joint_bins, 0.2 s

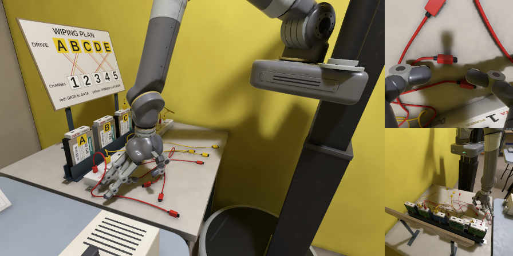R joints -54 63 3 102 -33 17 6, 364 406 34, 8 -3 -100, 31 95 0, 44, tips 0 -35 158, 30 125 157, 0 33 160, -30 125 157. Torso joints 864. Base. Camera -54 755 454, 52 -76 -39, -80 -59 8

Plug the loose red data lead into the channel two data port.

127 129 128 128 129 128 129 75 128 128 128 128 128 128 128 128 128 128 128 128 128 128 128 128
